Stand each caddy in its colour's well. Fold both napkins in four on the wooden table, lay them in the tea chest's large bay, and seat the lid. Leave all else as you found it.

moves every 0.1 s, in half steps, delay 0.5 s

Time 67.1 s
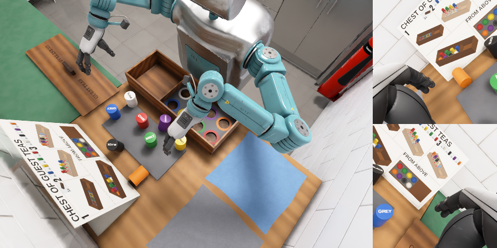C565 R423654386500600500433500426096t515488623i521606624m504606625e412635466 L498662316500600500567500574096t515512623i521394624m504394625e578641311

hold
R500500496 L500500500500502500500
R501500488502498499500 L497500499498506501500m500501500
R503502477501496497500t500503501i500498501m500499500 L495500498498512501500i500501500
R503502468501494497500t500508502i500495501m500497500 L492500497499518503500
R503504462503492497500t500503501i500498501m500499500 L489502494497522503500t500496501i500502501m500502500
R504506455503492497500i500499500m500497500 L487504495495526502500t500499500m500501500
R504508450503492497500i500501500m500498500 L484504494495528502500t500499500m500501500
R505508452503492497500t500501500i500499500m500499500 L484504494495530502500t500499500m500502500
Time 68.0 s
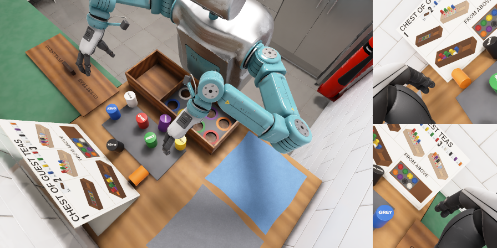C565 R423654384501600500434501425096t515488623i521605624m504606625e412635464 L497661315500600499571501571096t515512623i521395624m504394625e579641311

R505510452503490497500t500501500m500498500 L484504494495528502500
R505510452503492497500m500499500 L483506492496528502500i500501500m500502500
R504512455503492497500t500502500i500498500 L483508492496528502500
R504512455503492497500t500501500i500499500m500499500 L483508492495528502500t500499501i500502500m500502500
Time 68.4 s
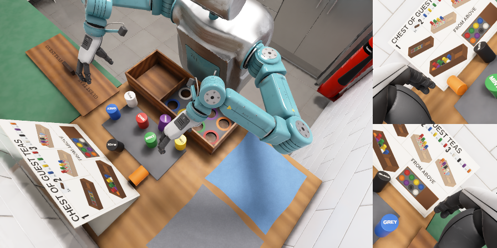C565 R424655375503600503438504422096t515492624i521602625m504603625e413634456 L494662314498600496582504557096t515510623i521397625m504396625e580643311

R504514455503492497500t500503501i500498501 L482508493495528502500
R507516456501494497500t500510501i500494501m500496500 L481510491495528502500t500498500m500501500
R505516456501494497500t500501500i500499500m500499500 L481510491494528501500t500498500i500501500m500501500
R505516456503494497500t500510501i500494501m500496500 L481510491494528501500
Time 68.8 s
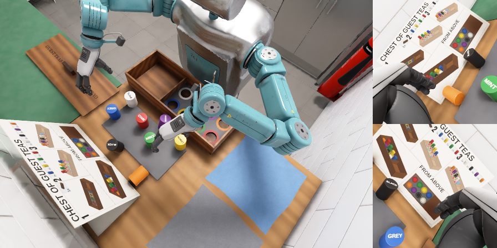C565 R425657365506600506444508418093t515493624i521601625m504602625e415635446 L490663313495600494592507538096t515509624i521398625m504398625e581646311

R506516458503494497500t500497499i500501499 L481512491496528500500t500497501i500503501m500502500
R506518458501494497500t500505500i500497500m500497500 L480514489496528500500t500499500i500501500m500501500
R506518458501494497500t500514500i500491500m500494500e517500469 L478514490494528501500t500497500i500502500e487504499
R506518458503494497500t500500499i500500499m500498500 L478514490494528501500t500489501i500507501m500503500
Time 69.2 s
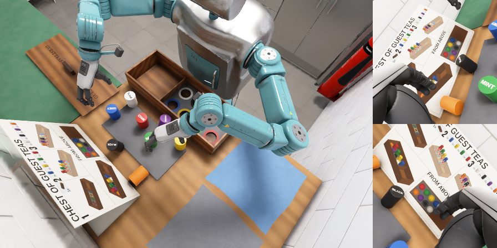C565 R426661355508599508448511415083t515500625i521596626m504599625e417636438 L486665311493599491598509517092t515507624i521400625m504399625e580648311

R506518460503494497500t500504500i500496500m500496500 L480514489494528501500t500498500i500501500m500502500
R506520460501494497500t500492499i500503499m500499500 L480516489494528501500t500489501i500507501m500506500
R505520461501494497500t500494499i500502500m499500500 L478516490494528501500t499503499i500499499m500502500
R505520463501496497500t500495499i500502499m500499500 L478516490493528499500t500496500i500501500m500502500
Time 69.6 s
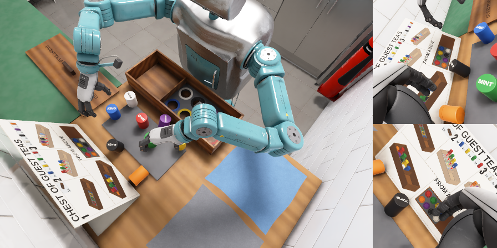C565 R427664346510599511452514413074t515505625i521593626m504595625e421637430 L482668309491599489600509496088t516504625i521402626m504400625e576650310

R505522463501496497500m500499500 L478518490493528499500t500491500i500505500m500504500
R505526463502496499500t500501500 L477520488493528499500t500502499i500499499m500501500
R505528463504496498500i500499500 L477524488493528499500t500502499i500499499m500501500
R506530464503496497500t500502500i500498500 L477530488493528499500t500506499i500499499m500501500
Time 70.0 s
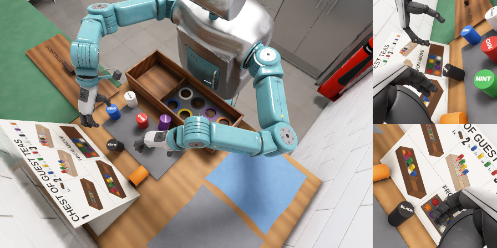C565 R429668338512598513457517411074t515503625i521592626m504593625e426638422 L477671306488598487596509475075t515496625i521408626m504405625e572652310

R507532466501496497500m500498500 L475538487493528499500i500501500
R504534465501496497500i500498500m500499500 L474546485493528499500t500501500i500502500m500502500
R503532468t500501500m500498500 L476546486493524499500
R506528473500498500500t500501500 L479542487493520499500t500499500m500502500
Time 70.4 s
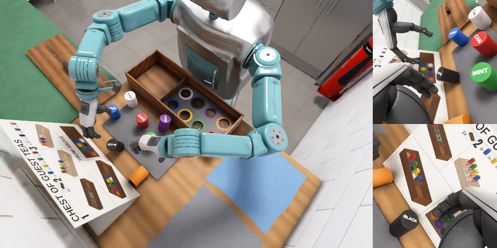C565 R430674330513598516460520411075t515502624i521592625m504592625e432640414 L472676304486598485589506455074t515496625i521407625m504407625e565654311

R505520482500498500500 L485532491493516499500i500501500m500501500
R501514488 L489524494496512500500
R500508491 L494514496
L497506499498502501500
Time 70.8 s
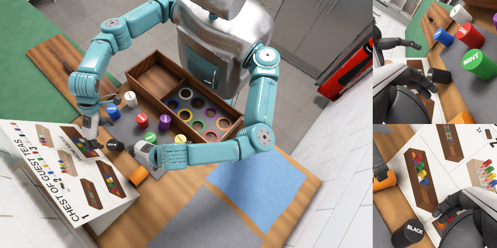C565 R431681323515597518463522410072t515503624i521590625m504591625e441642407 L467684301483597483578503438074t515498624i521409625m504409625e556657313

hold
hold
Rt500501500i500499500m500499500
R502506499 L498506496
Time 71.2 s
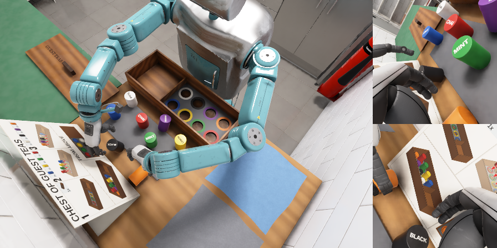C565 R432684320515597518464522410071t515504624i521590625m504590625e446643403 L464690299482597482572500431072t515497624i521410625m504409625e552658314

R502512499i500498500 L498514495t500499500i500501500
R504520498502498499500t500501500m500499500 L498524495m500501500
R504526500t500502500i500498500m500498500 L497530493501502497500t500498500i500502500m500502500
R507528501499500498500t500506501i500496501e486510508 L497534493t500494500i500504500
R503528503t500503500i500498500m500498500 L495534493t500497500i500503500m500502500
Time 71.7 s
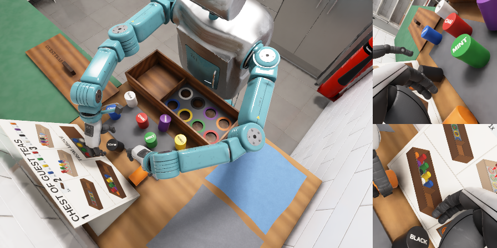C565 R432684319515597518463522410070t515504624i521590625m504589625e446643403 L464690299482596481572500431072t515497624i521410625m504409625e552659314

R504526505t500505500i500496500 L495534493t500494500i500504500m500502500
R507528506t499500500i500499500m500498500 L495534493t499500500i500501500m500502500
R502522505 L495526493
R501512502i500501500 L496514495t500502500i500499500
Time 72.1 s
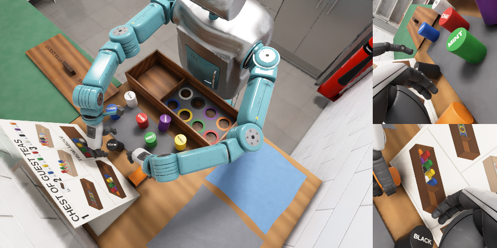C565 R433689319515597519464523409067t515505624i521588625m504588625e445645404 L464696298483597482572500430070t515496624i521411625m504411625e550661315

R500506500 L499506498
hold
hold
hold
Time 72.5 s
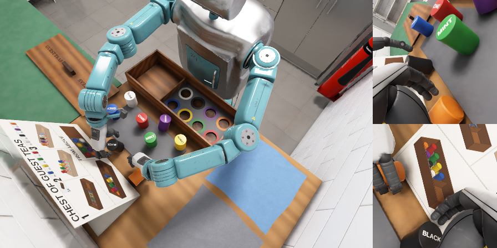C565 R434694320516597518464523409061t515509624i521584625m504586625e442648406 L463703296483597482572500430062t515491624i521415625m504413625e548663317

Rt500505500i500494500m500494500 Lt500494500i500506500m500506500
Rt500510500i500488500m500489500 Lt500488500i500512500m500511500
Rt500511500i500488500m500488500 Lt500488500i500513500m500512500
Rt500510500i500490500m500489500 Lt500489500i500511500m500512500
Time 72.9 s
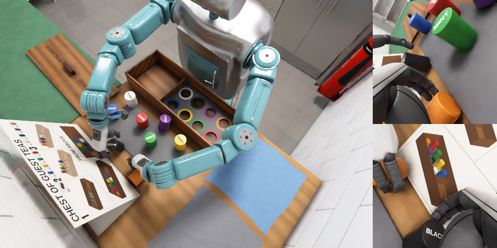C565 R434696320516597518464523409062t515508625i521585625m504585625e442649406 L462704296483597482572500430064t515493624i521414625m504413625e548664317

Rt500504500i500499500m500495500 Lt500496500i500501500m500505500
Rt501504499i500498499m500499499 Lt500499500i500501500m500500499
Rt501511498i500495499m500498499 L500502500t501492499i500504499m500501499
Rt501516497i500490498m500496498 Lt501486497i500509498m500503498
Rt501514497 Lt501485497i500510498m500505499
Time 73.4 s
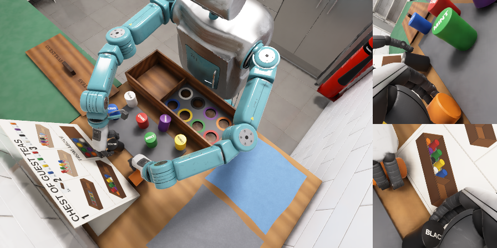C565 R434696320516597518464523409042t515517625i521574625m504574626e442649406 L462704296483597482572500430043t515483624i521426625m504425626e548664317

Rt501516497i499488498m500492498 Lt501484497i500511498m500507499
hold
Lm500506499
Rt500516497
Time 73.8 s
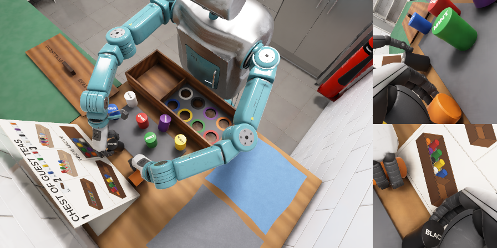C565 R434696320516597518464523409041t515518624i521574625m504574626e442649406 L462704296483597482572500430042t515482624i521426625m504425625e548664317

L500500500
hold
hold
R503488501 L501490502e507490497
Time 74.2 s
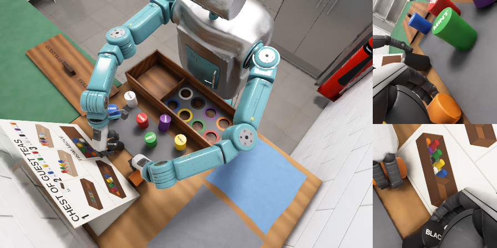C565 R434696320516597518464523409040t515518624i521573625m503574625e442649406 L462704296483597482572500430041t515482624i521426625m504426625e548664317

R503476501 L502480504
R500460500 L504464505499500503500
R501450502 L507454506
R508442508497494503500e490466511 L512446508499500503500
R513440519495488502500e470468526 L518442507497502503500
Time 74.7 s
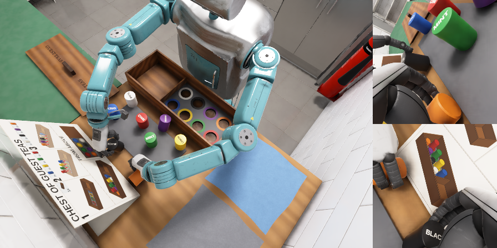C565 R434695321516597518464523409040t515518624i521573625m503574625e441649406 L462704296483597482572500430041t515482624i521426625m504426625e549663316

R519442529491482504500 L527442506494502507500
R527448536486476504500 L534444503491502510500
R529460542485472506500 L541446499490504511500
R530470544487472506500 L545446498490506511500
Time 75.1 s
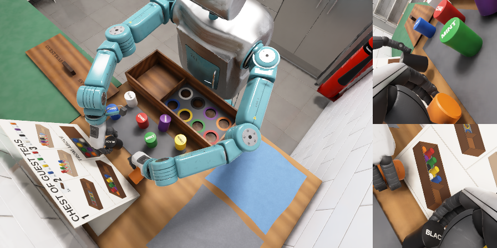C565 R434687321516597518465522409040t515518624i521573625m503574625e441643407 L463696297482596481572500430041t515482624i521426625m504426625e551660315

R532478543491474504500 L545450498490506511500
R534484542491476504500 L544450496491506508500
R537488545491476504500 L545452493492508508500
R535492546493476503500e475500537 L543454490492510508500e540482498
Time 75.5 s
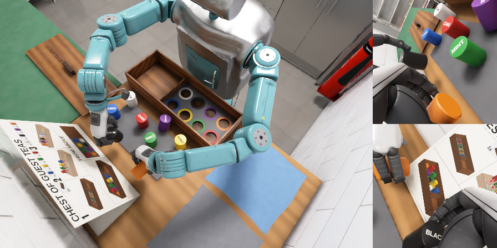C565 R439675327510599512478513403040t515518624i521573625m503574625e430640417 L469684298476594476571500429041t515482624i521426625m504426625e561657312

R533494540495480504500 L539462489494510507500
R528496534497484503500 L533468490496508506500
R520498526496486502500 L523478492497506503500
R514500518498490501500 L515486494498504501500
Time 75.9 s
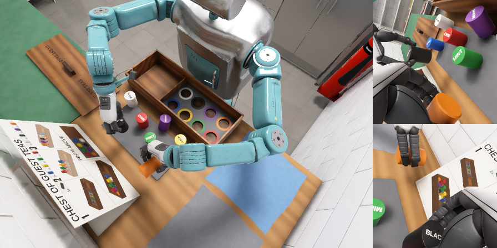C565 R445671336503600504496505400040t515518624i521572625m503574625e423641426 L479673297468590471567500426041t515482624i521426625m504426625e571655311

L509492496
R503500503
Rt499516497m501493498
hold
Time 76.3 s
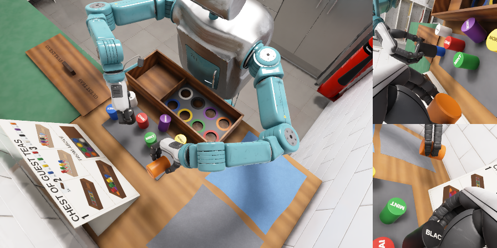C565 R452670344500600501510501401040t515518624i521572625m503574625e420641432 L486665295461587470562501422041t515482624i521426625m504426625e577652310

B499501500
B492505500
B480512500
L505498502499500503500 B467520500
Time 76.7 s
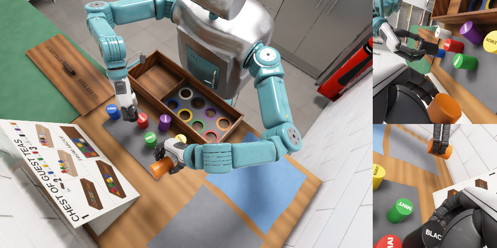C565 R453670346500600500513500401040t515518624i521572625m503574625e419642432 L488663294461587470561500421041t515482624i521426625m504426625e577652310

B459525500
B458525500
B464522500
B474516500
